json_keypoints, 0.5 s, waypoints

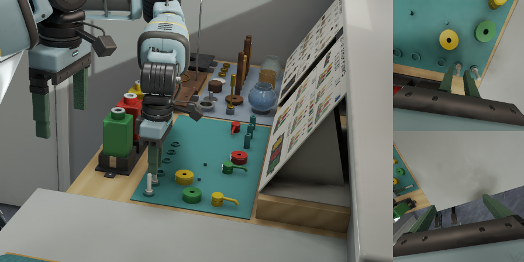R 443 -263 308, 0 -1 -100, 0 -100 1, 110. L 478 85 50, 0 0 -100, 10 -99 0, 25. Base. Camera 887 -1062 717, -24 87 -43, 95 30 6
{"right": {"points": [443.4, -262.8, 427.8, 443.2, -198.4, 307.5, 443.2, -328.4, 308.2]}, "left": {"points": [477.9, 85.3, 170.0, 479.8, 63.1, 50.0, 475.3, 107.5, 50.0]}, "base": [0.0, 0.0, 0.000]}

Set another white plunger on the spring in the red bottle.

{"right": {"points": [443.3, -262.8, 428.5, 443.2, -198.4, 308.1, 443.3, -328.4, 308.8]}, "left": {"points": [477.7, 85.5, 166.2, 479.0, 75.3, 46.2, 477.0, 95.2, 46.2]}, "base": [-0.1, 0.1, 0.000]}
